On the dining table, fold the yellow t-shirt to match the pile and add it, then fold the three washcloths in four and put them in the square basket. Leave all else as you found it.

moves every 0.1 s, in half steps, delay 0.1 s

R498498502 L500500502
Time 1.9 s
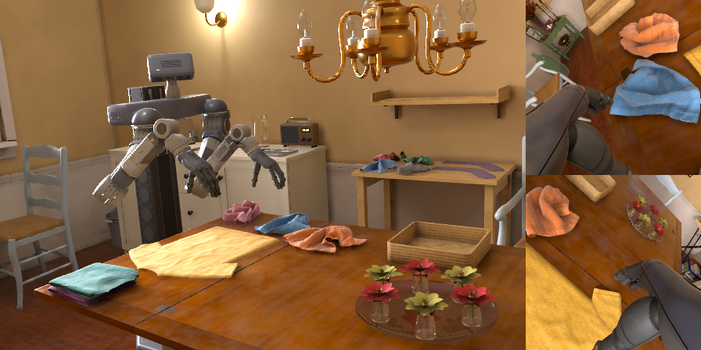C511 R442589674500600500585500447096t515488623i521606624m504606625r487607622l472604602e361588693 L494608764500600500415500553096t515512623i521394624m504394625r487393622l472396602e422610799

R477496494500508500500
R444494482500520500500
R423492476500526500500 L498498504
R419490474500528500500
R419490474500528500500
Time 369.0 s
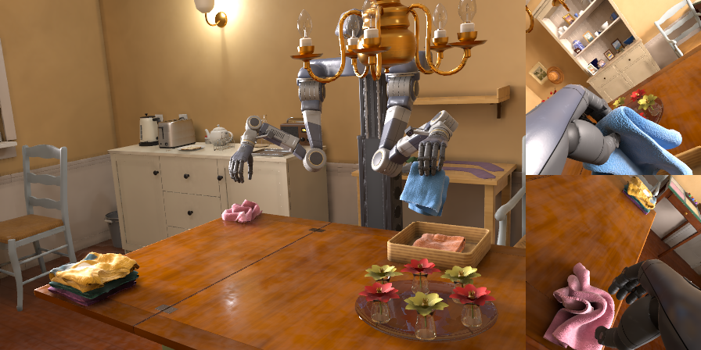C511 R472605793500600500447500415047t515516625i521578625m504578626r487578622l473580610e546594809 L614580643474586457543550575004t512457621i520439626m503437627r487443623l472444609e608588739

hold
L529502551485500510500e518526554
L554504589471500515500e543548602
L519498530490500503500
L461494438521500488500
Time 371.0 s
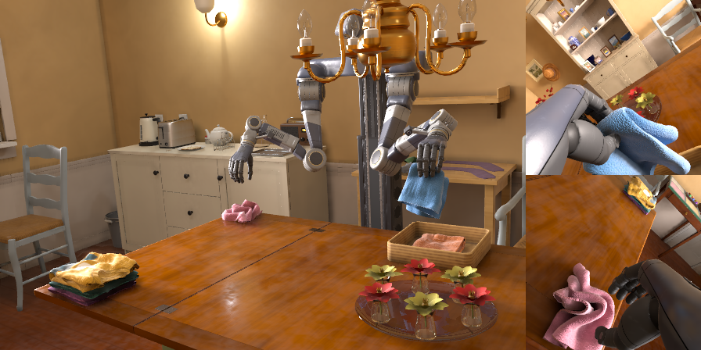C511 R472605793500600500447500415047t515516625i521578625m504578626r487578622l473580610e547594809 L614580644474586456543551575004t512457621i520439626m503437627r487443623l472444609e607589740

L481498468510500495500e476480460
L450498423525500487500e452452408
L469496451515500490500
hold
R505496508
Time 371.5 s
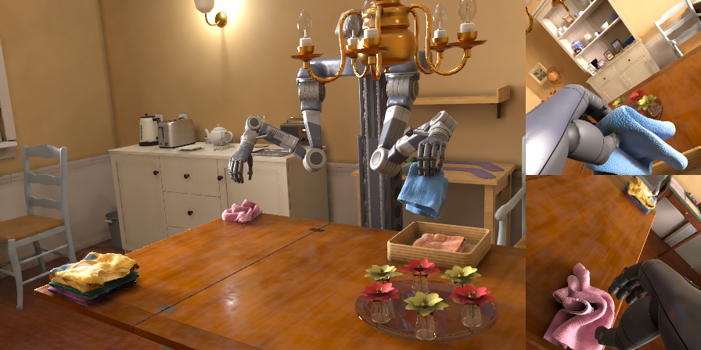C511 R471605792500600500447500415047t515516625i521578625m504578626r487578622l473580610e546594809 L613580642475587457543550575004t512457621i520439626m503437627r487443623l472444609e606588739

hold
hold
hold
hold
hold
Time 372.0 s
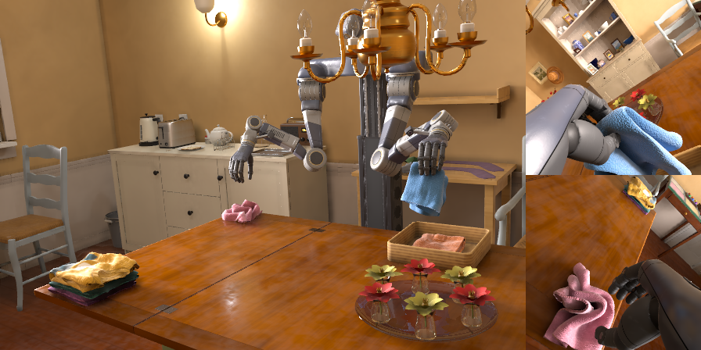C511 R472605793500600500447500415047t515516625i521578625m504578626r487578622l473580610e546594809 L614580643475587457543550575004t512457621i520439626m503437627r487443623l472444609e606588739

hold
hold
L502498504
hold
L502498502
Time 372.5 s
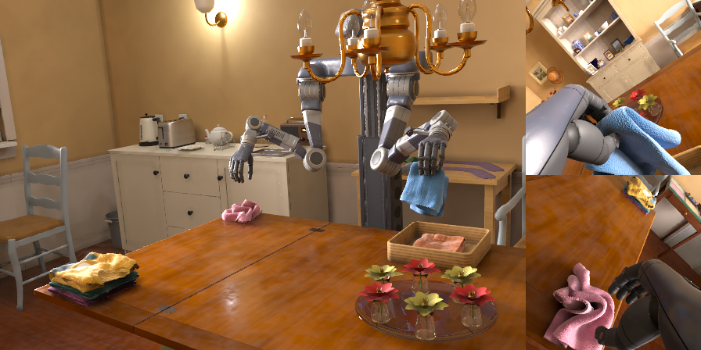C511 R472605793500600500447500415047t515516625i521578625m504578626r487578622l473580610e546594809 L614580643475587457543550575004t512457621i520439626m503437627r487443623l472444609e606588739

hold
hold
hold
hold
hold
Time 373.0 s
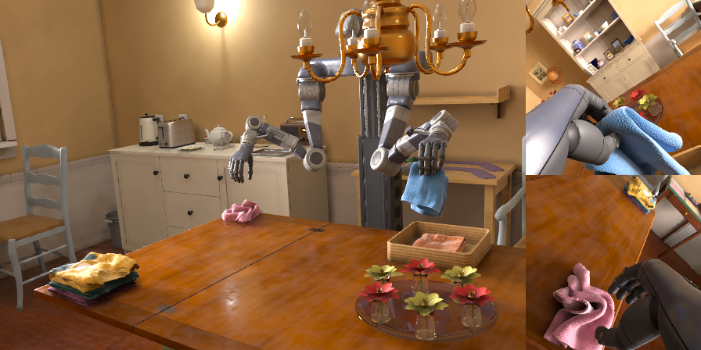C511 R472605793500600500447500415047t515516625i521578625m504578626r487578622l473580610e546594809 L614580643475587457543550575004t512457621i520439626m503437627r487443623l472444609e606588739

hold
hold
hold
hold
hold
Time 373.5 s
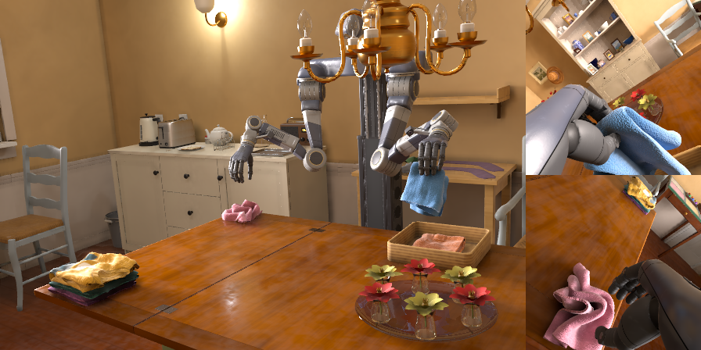C511 R472605793500600500447500415047t515516625i521578625m504578626r487578622l473580610e546594809 L614580643475587457543550575004t512457621i520439626m503437627r487443623l472444609e606588739

hold
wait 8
L505500508506500497500
L509504511511500493500
L511506513513500491500
L512508515515500490500
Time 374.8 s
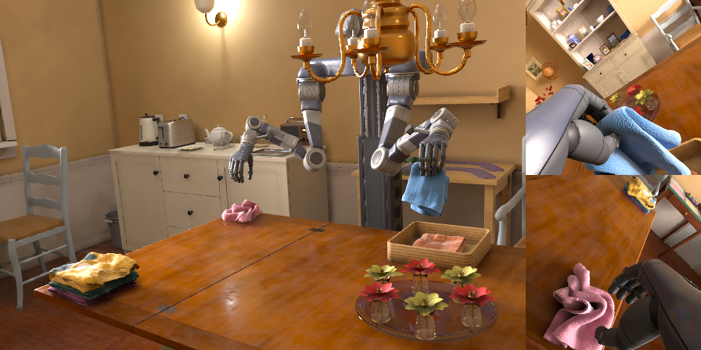C511 R472605793500600500447500415047t515516625i521578625m504578626r487578622l473580610e546594809 L615581644478590462545544578004t512457621i520440626m503437627r487443623l472444609e607587737

L514510515519500490500
L516510514521500488500
L516512514521500486500
L516514516523500486500
L514514517525500487500r500503499
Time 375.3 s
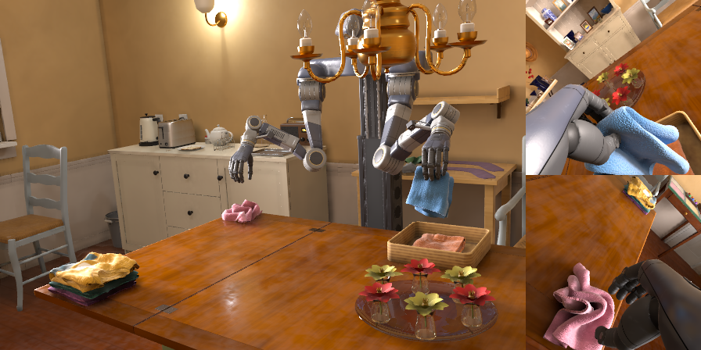C511 R472605793500600500447500415047t515516625i521578625m504578626r487578622l473580610e546594809 L619584649488597479549524584004t512457622i520440626m503437626r487444622l472444609e607585733

L514514515525500487500
L513516513525500485500
L513518511524500483500t509463477
L513516511525500485500
L513518511525500485500
